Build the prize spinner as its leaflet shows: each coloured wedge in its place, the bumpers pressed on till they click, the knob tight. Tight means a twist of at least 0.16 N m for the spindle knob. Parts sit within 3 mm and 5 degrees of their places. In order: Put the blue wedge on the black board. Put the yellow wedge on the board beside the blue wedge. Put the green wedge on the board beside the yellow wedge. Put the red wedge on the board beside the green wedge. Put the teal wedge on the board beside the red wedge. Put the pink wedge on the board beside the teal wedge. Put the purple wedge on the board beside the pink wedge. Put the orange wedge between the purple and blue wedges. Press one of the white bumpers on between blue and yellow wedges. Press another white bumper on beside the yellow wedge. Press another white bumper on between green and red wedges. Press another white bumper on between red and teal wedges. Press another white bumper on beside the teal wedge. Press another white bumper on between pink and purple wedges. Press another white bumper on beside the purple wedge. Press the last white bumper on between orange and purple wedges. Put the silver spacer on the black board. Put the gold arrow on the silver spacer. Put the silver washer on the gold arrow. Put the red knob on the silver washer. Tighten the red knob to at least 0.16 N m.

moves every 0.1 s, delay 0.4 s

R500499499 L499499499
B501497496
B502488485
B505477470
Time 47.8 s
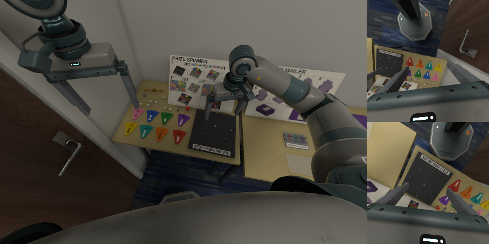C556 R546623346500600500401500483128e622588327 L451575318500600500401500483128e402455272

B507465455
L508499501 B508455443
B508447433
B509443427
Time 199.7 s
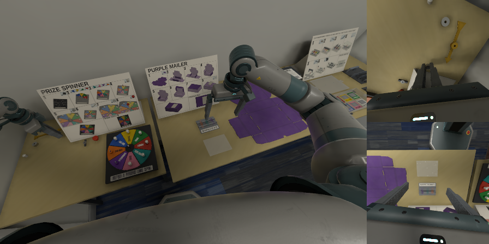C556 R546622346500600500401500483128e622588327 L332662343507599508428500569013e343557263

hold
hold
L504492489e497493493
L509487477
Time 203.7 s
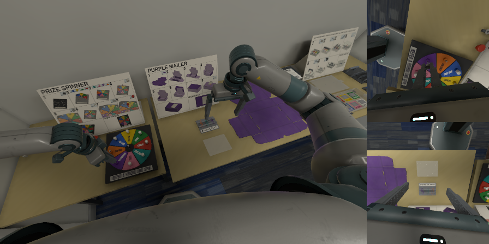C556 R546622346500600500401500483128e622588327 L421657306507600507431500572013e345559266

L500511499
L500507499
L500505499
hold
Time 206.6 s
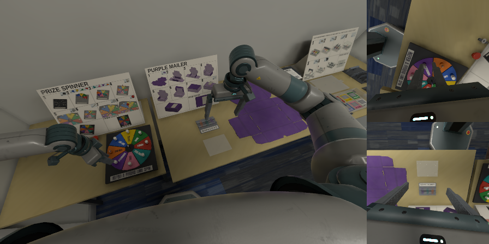C556 R546623346500600500401500483128e622588327 L413656307506599508422500563028e343559261

L418499506500442501500
L418498507500441501500e498493480
L420499506500441501500e499494488
L420499506500441501500e499494494
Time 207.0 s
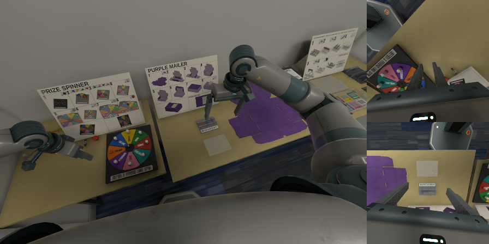C556 R546622346500600500401500483128e622588328 L387655309502599510401501515031e338554242

L420499506500441501500
L419498506500441501500
L418498506500441501500
L417499506500443501500
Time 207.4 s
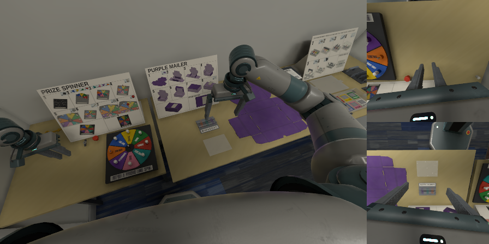C556 R546623346500600500401500483128e622588327 L360655311496600508413500450026e337552233

L417501506500446501500
L419507506500451501500
L422515506500456501500e507513540
L434522505500466501500e509517544
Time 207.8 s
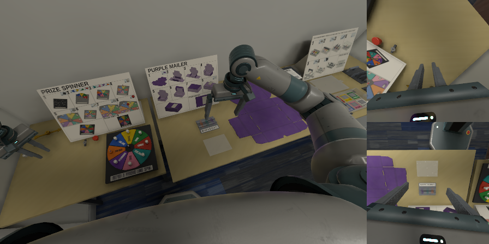C556 R546622346500600500401500483128e622588328 L333655313492600503463500407026e337551234

L449525504501478502500e509519541
L467521502500489502500
L483513501
hold
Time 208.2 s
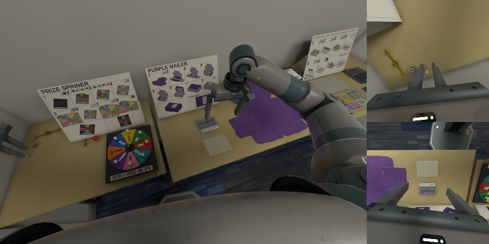C556 R546622346500600500401500483128e622588328 L307658315492600498518499402026e338554242

L500500500501500501500
hold
hold
L501509500500500501500
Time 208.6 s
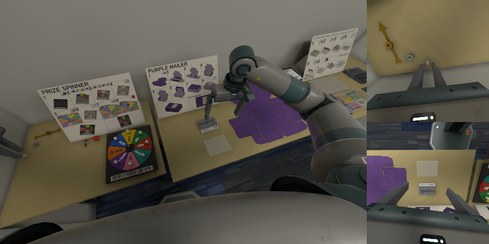C556 R546623346500600500401500483128e623588327 L295665316492600496532499405026e341559253

L501518500
L502523500
L501519500
L501512500
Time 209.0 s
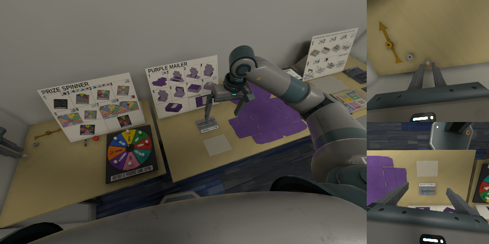C556 R546623346500600500401500483128e622588327 L295666316491600497533500405026e341559253

L501504499500500501473
hold
hold
hold
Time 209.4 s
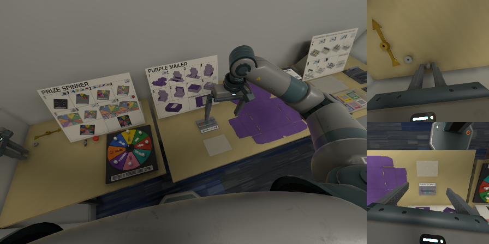C556 R546623346500600500401500483128e622588327 L295673316491600497533500405026e343564256

L501496499
L501483499
L502468499
L507457499
L512456500
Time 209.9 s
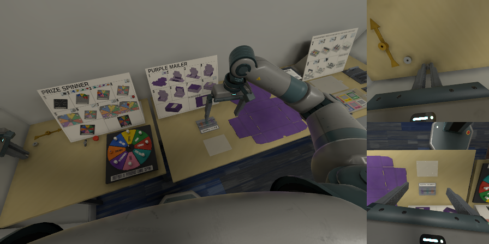C556 R546623346500600500401500483128e622588327 L295673316490599497533500405013e343564256

L511468499
hold
hold
L502498500
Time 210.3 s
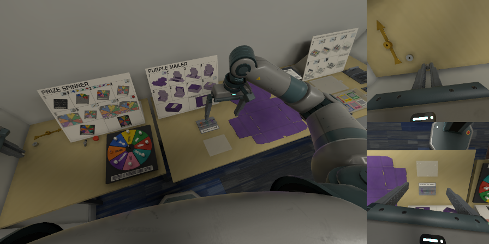C556 R546623346500600500401500483128e622588327 L296666316490599497533500405013e341560252

hold
hold
L514494499500504500500
L529490500500508500500
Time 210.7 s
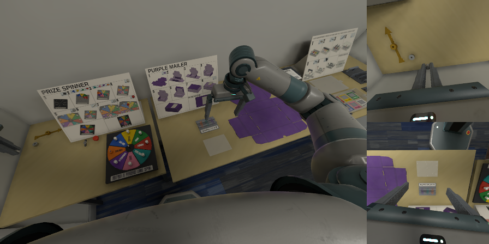C556 R546623346500600500401500483128e622588327 L298659316490599497533500405013e340556249

L551486501500515500500e496487480
L568485501500522500500e496487478
L580488501500528499500e496489482
L586493501500532499500
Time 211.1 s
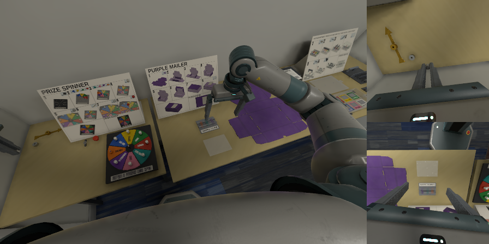C556 R546623346500600500401500483128e622588327 L299658316490599497532500405013e340556248

L588496502500535498500
L589498501499538499500
L589499501499539499500
L590500501499540499500
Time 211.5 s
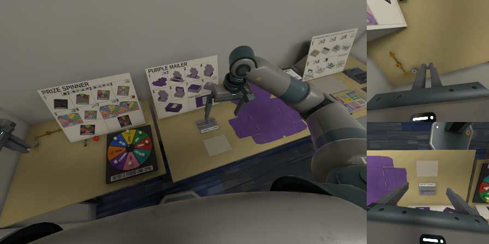C556 R546623346500600500401500483128e622588327 L317654317488599499511501401013e338552241

L590499501499540499500
L589499502500539499500e505505529
L589499502500537499500e507504537
L588500502500535499500e509505543
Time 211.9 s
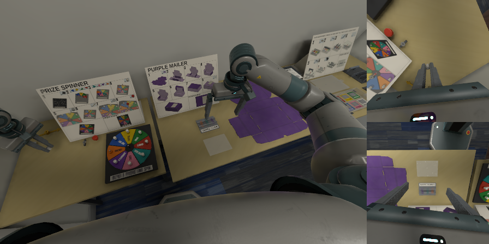C556 R546622346500600500401500483128e622588328 L345652318489599503471500404013e338550239

L587500501499532499500e513508551
L583501501499528499500e516512553
L571501501499520499500e518511551
L555501500500513499500
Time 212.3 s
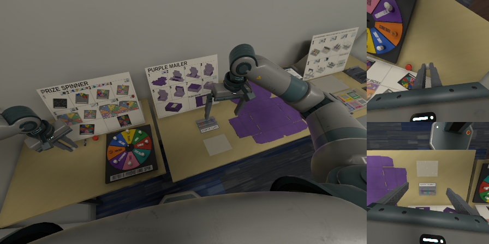C556 R546622346500600500401500483128e622588328 L374653319492599507433500426013e339553247

L534501500
L517500499
hold
hold
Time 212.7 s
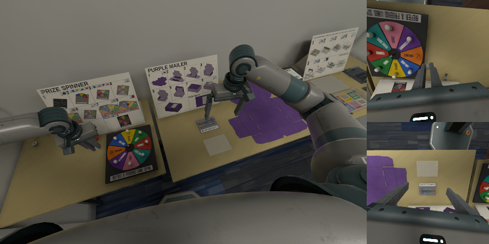C556 R546622346500600500401500483128e622588327 L401654320495600509412500452013e343556264

hold
hold
L500508498
L500516498500500501500
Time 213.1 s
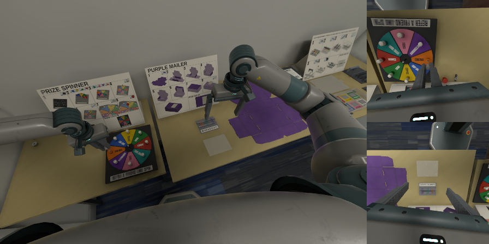C556 R546622346500600500401500483128e622588327 L409654320496600509410500457013e346557270

L500521497
L500519498
L500516499
L500514499
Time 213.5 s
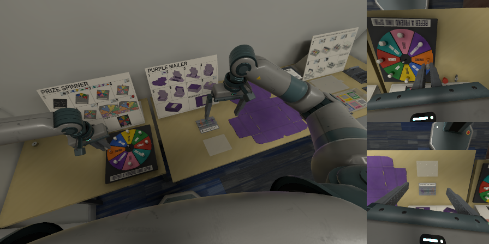C556 R546622346500600500401500483128e622588327 L409656320496600509410500457013e346559270

L501513499
L501512498
L501508499
hold
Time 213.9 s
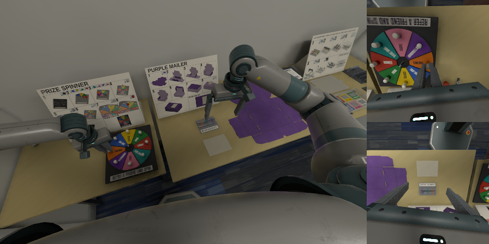C556 R546622346500600500401500483128e622588327 L409662320496600509410500457013e347561271

hold
hold
L501501498
L501498498
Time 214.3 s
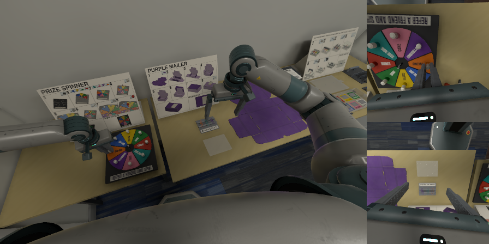C556 R546622346500600500401500483128e622588327 L409664320495599509410500457013e347563271

hold
hold
hold
hold
hold
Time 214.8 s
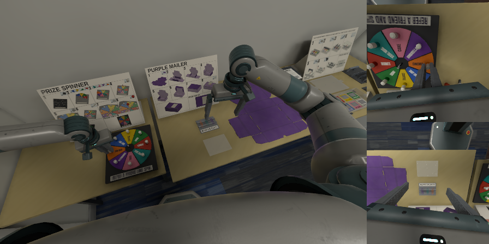C556 R546623346500600500401500483128e622588327 L409664320495599509410500457013e347563271

L501498499500500500515
hold
L500498499
hold
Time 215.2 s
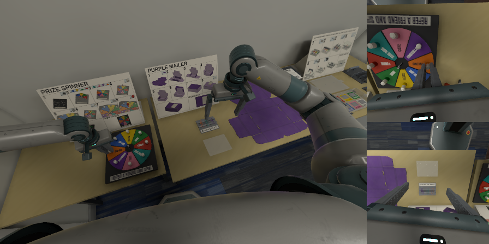C556 R546622346500600500401500483128e622588327 L409664320495599509410500457013e347563271

L499497499
L498487500e498490500
L492476499500498500500
L472472499500494500500
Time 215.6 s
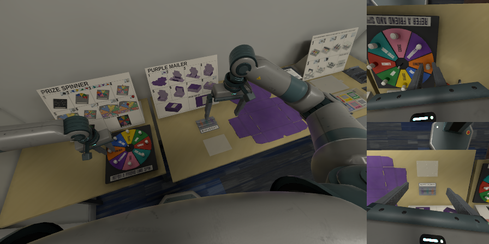C556 R546622346500600500401500483128e622588327 L409664320495599509410500457028e347563271

L450477497500490500500
L430486498500485500500
L420492498500482500509
L416497499500480500500e487487454
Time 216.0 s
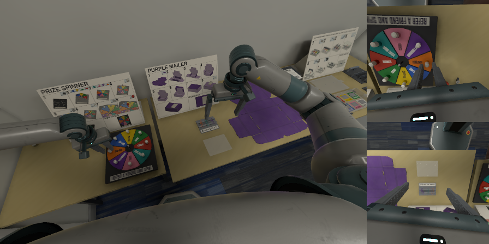C556 R546622346500600500401500483128e622588327 L408660320495599509410500456028e347561270

L416499500500478500500e491490462
L417499502500477500500e494492471
L417499503500476500500e496495478
L416498506501476501500e498497488
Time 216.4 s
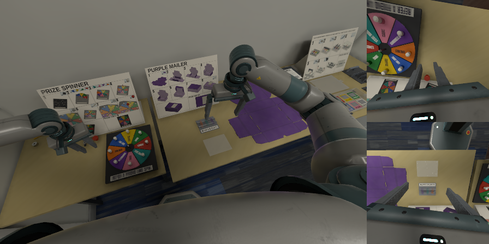C556 R546622346500600500401500483128e622588327 L386655320494600508419500442037e341555256

L417498509501476501500e499496496
L417498513501476501500e501501507
L418499515500476501500e503502516
L419500518500477501500e505506525
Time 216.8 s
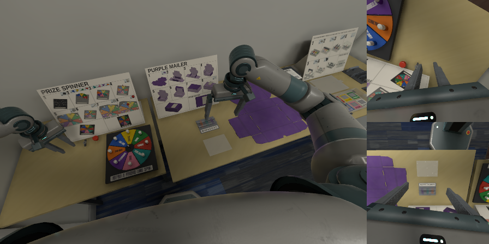C556 R546623346500600500401500483128e622588327 L359655320493600506436500423037e338552244

L420503519500479501500e507508534
L425511519500482501500
L431518518501484501500
L445523514501489502500
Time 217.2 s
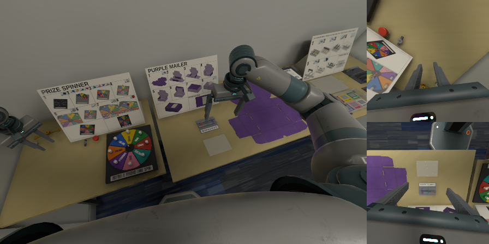C556 R546623346500600500401500483128e622589327 L331656325492600504459500409037e338552244

L459524510501493502500
L476518506
hold
hold
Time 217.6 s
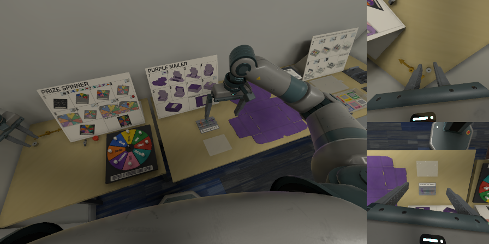C556 R546623346500600500401500483128e622588327 L304660331492600502481500402037e342558259

L501500500500500501500
hold
L502499499
L502503499
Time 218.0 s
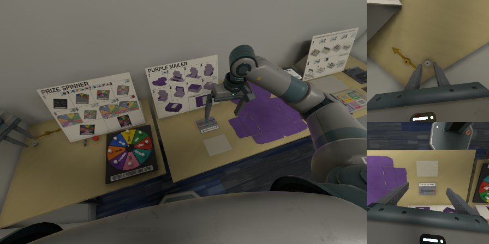C556 R546623346500600500401500483128e622588327 L298665333491600502483500401037e345562264

L502511500
L502518500
L502520500499500501500
L501515499
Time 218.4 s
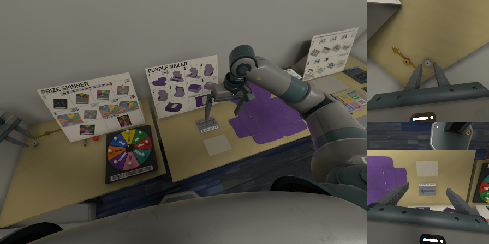C556 R546623346500600500401500483128e622588327 L298665333491600502483500401037e345562265

L502508500
L501502499500500500462
hold
hold
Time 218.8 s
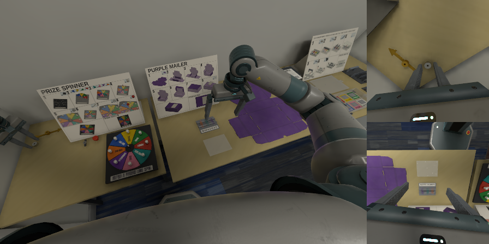C556 R546623346500600500401500483128e622588327 L298671333490600501483500401037e347566267

hold
L502491499
L502477499
L504462499e491476488
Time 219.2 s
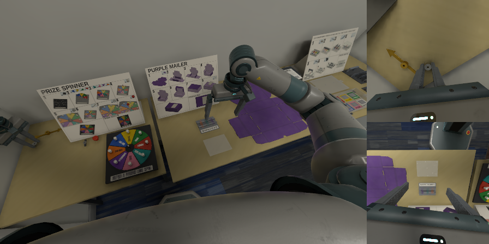C556 R546623346500600500401500483128e622588327 L298673333490600501483499401022e347567268

L509455499e489472485
L512460498e491475486
L510474498
hold
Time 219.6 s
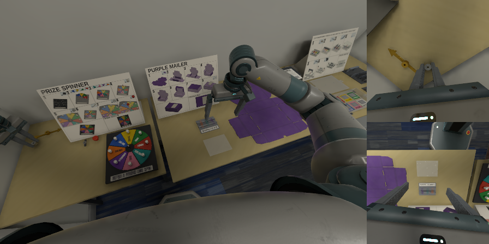C556 R546623346500600500401500483128e622588327 L298669333490599501483499401022e347566267

L503496499
hold
hold
hold
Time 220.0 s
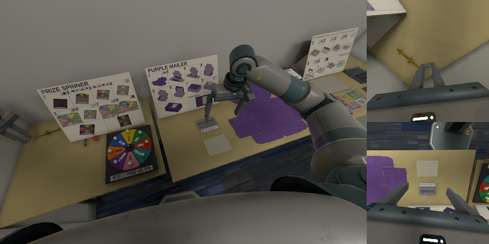C556 R546622346500600500401500483128e622588327 L301658333490599501483500401022e343557262

hold
hold
L502497499
hold
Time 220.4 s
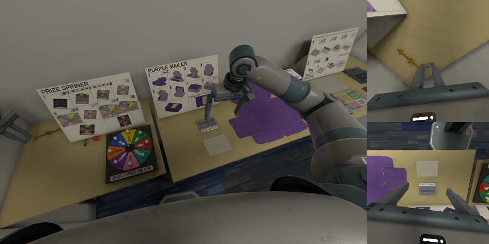C556 R546622346500600500401500483128e622588327 L302658333490600501483499401022e343557261

hold
hold
hold
L512492499501502500500
L525486498501504500500
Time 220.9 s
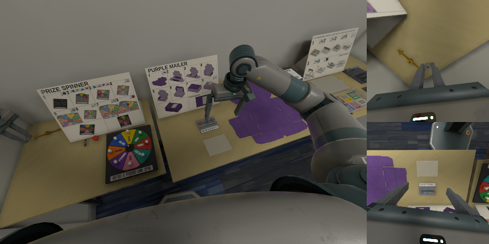C556 R546622346500600500401500483128e622588327 L302657333490600501483499401022e343557261

L545480497500509500500
L561479496500513500500
L574483496500517500500
L580488496500519499500e496492486
L583494496500521499500e498494493
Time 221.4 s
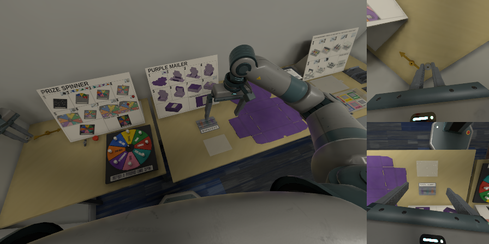C556 R546622346500600500401500483128e622588327 L306655333490599502481500402022e342555259

L584497496499522499500e500497501
L584499495500524499500e501499505
L584499495500525499500e502501509
L584499495500525499500e504501517
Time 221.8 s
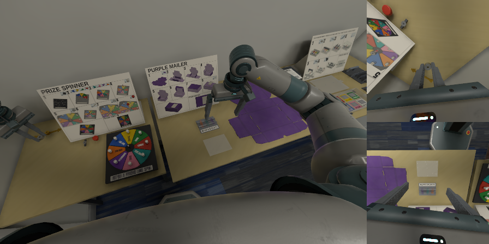C556 R546622346500600500401500483128e622588327 L328650332490599504463500407022e340552251

L585499495500525499500
L585499495499525499500
L584499495499525499500
L584499495500524499500e512506538
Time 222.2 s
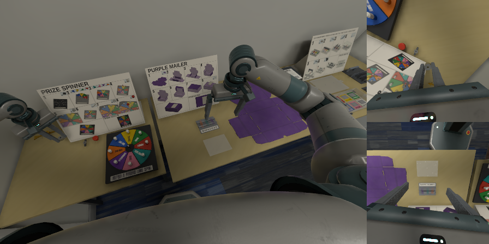C556 R546623346500600500401500483128e622588327 L355650331491599507440500420022e339551250

L583499495500523499500e515506543
L583499495500522499500e519507548
L583499495500521500500e524509554
L582500496500519500500e529509558
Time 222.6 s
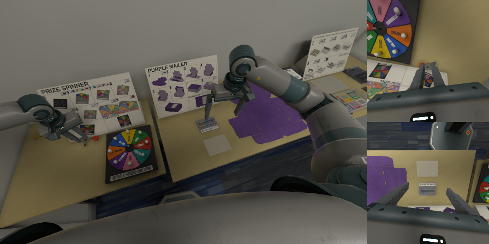C556 R546623346500600500401500483128e622588327 L382650330494599508420500440022e341552258

L578501495500516500500
L565502496500511499500
L551502496500507499500
L530501497
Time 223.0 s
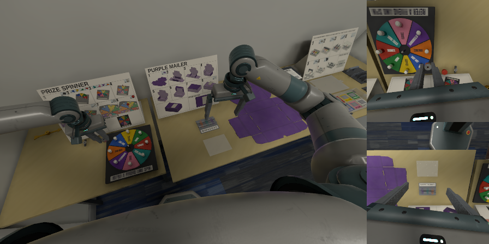C556 R546622346500600500401500483128e622588327 L409650329496599510408500462022e347554272

L515500498
hold
hold
hold
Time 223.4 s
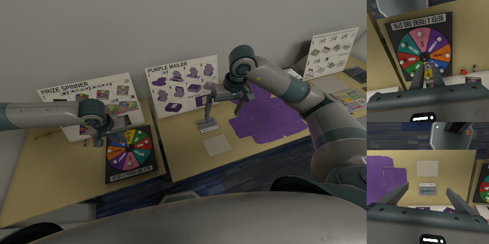C556 R546623346500600500401500483128e622588327 L430651328497599510404500473022e356558289

L500499499
hold
hold
L499500499
hold
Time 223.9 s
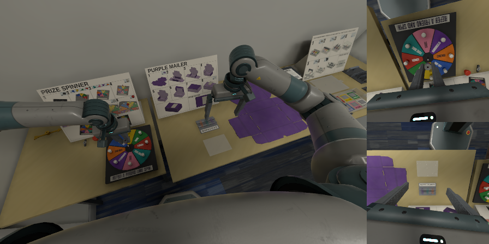C556 R546623346500600500401500483128e622588327 L432651328498599510403501474022e358559291

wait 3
L500507496
L500515494
L500519493
L500517495500500500500
L501514497
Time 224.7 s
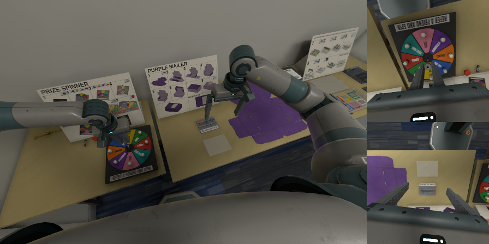C556 R546623346500600500401500483128e622588327 L432651328498599510403500474022e358559291

L501513499e504505504
L501516499
L500520499
L500523499
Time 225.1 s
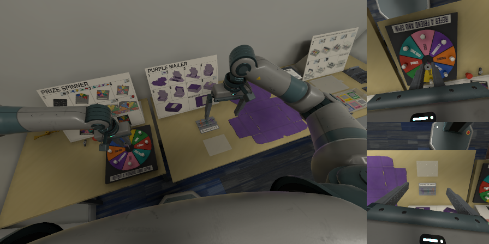C556 R546623346500600500401500483128e622588327 L432657326498599510403500474022e358562291

L500523499
L500517499
hold
hold
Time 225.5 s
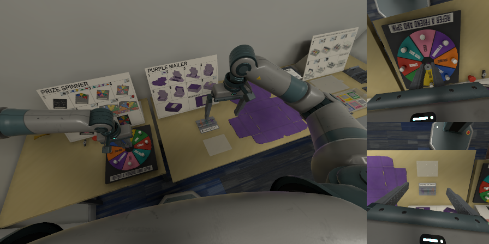C556 R546622346500600500401500483128e622588327 L432662326498600510403500474022e359564291

hold
hold
L500499499500500500515
hold
